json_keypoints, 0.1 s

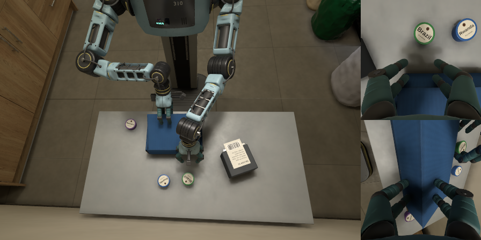R 478 -23 126, 43 1 -90, 90 1 43, 46, tips 19 -30 131, 19 32 131, -19 33 131, -19 -29 131. L 646 84 74, 26 0 -97, 1 -100 0, 49, tips 19 33 131, 19 -32 131, -19 -33 131, -19 33 132. Base. Camera 823 116 966, -36 -8 -93, -4 100 -7
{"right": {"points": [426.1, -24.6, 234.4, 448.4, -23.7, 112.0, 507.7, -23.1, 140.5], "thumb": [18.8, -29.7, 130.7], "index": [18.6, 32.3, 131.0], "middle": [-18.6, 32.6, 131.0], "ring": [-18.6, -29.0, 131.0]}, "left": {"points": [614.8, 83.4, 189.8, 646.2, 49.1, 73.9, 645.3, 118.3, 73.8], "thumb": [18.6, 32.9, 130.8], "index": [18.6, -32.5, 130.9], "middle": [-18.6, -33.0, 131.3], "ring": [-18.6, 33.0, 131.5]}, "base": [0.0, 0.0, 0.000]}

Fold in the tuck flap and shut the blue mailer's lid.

{"right": {"points": [436.9, -24.6, 239.2, 456.5, -24.1, 116.5, 515.3, -22.7, 142.8], "thumb": [18.8, -30.8, 130.6], "index": [18.6, 30.3, 131.0], "middle": [-18.6, 30.7, 131.0], "ring": [-18.6, -29.6, 130.9]}, "left": {"points": [614.9, 83.3, 189.5, 646.3, 48.9, 73.6, 645.5, 118.3, 73.5], "thumb": [18.6, 33.2, 130.4], "index": [18.6, -33.1, 130.7], "middle": [-18.6, -32.9, 131.4], "ring": [-18.6, 32.5, 131.0]}, "base": [0.1, 0.0, 0.000]}
